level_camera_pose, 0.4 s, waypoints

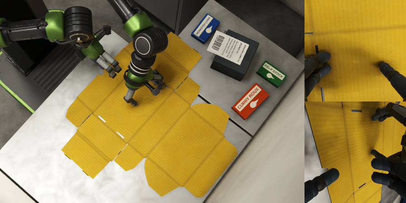R -125 1180 403, 47 79 -40, 59 -62 -51, 46, tips 0 -32 130, 12 31 131, -12 31 131. L -13 1229 345, 18 97 -17, -78 4 -63, 80, tips 0 49 145, 12 -48 147, -12 -48 147. Base. Camera 2030, 1 97 25, 100 -1 0
R469795351547579460559438449046t500500500i500500500m500500500 L497807336518597483422504437080t500500500i500500500m500500500 B500500500

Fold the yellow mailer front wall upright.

R457804347547579460559438448046t500501499 L496812337518597484422504437087t500507501m500499502
